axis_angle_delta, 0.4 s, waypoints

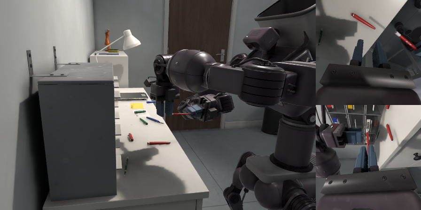R 602 69 109, 96 27 -10, -3 -26 -96, 5. L 726 126 132, 0 0 -100, -95 -32 0, 25. Camera 911 947 392, -18 -95 -27, -98 18 2

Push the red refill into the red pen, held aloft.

right position: 0.0 0.0 0.1; rotation: -0.12 -0.91 0.40 0.1; gripper: 0.0
left position: 0.7 0.2 -2.1; rotation: 0.00 0.00 -1.00 42.6
